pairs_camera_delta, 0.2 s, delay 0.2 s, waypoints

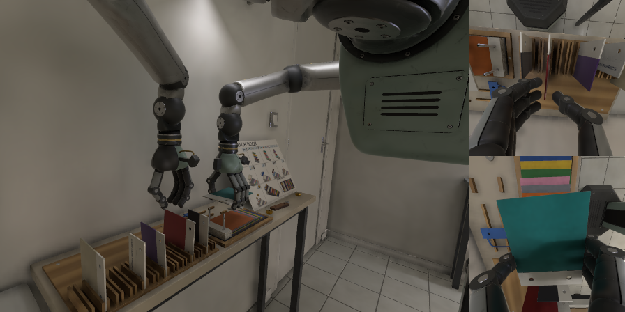R -28 134 725, -6 99 13, 82 12 -56, 83, tips 0 -52 145, 23 48 146, 0 48 146, -23 48 146. L -167 117 607, -3 99 15, -62 10 -77, 16, tips 0 18 145, 23 -16 146, 0 -16 146, -23 -16 146. Base. Camera 1166, 5 -99 -14

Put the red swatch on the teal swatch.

R: position x=-1 y=+27 z=+5 rotation rx=+0.1 ry=+3.4 rz=-0.2 grip=-15 thumb thumb_x=+0 thumb_y=+24 thumb_z=-1 index index_x=+0 index_y=-12 index_z=+0 middle middle_x=+0 middle_y=-13 middle_z=+0 ring ring_x=+0 ring_y=-12 ring_z=+0 | L: position x=+0 y=+0 z=+0 rotation rx=-0.2 ry=+0.0 rz=+0.2 grip=+1 thumb thumb_x=+0 thumb_y=+0 thumb_z=+0 index index_x=+0 index_y=+0 index_z=+0 middle middle_x=+0 middle_y=+0 middle_z=+0 ring ring_x=+0 ring_y=+1 ring_z=+0 | base forward=+0 left=+0 turn_left=+0.0
